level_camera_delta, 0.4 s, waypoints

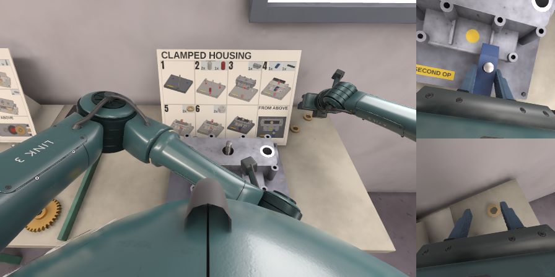R 368 507 540, 12 77 63, 98 0 -19, 58. L 95 487 179, 0 90 43, 100 1 -2, 34. Base. Head 0 52. Camera 1420, 0 79 62, 100 0 0

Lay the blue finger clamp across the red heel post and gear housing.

R500500500 L500501500500501500532 B500500500 E500499
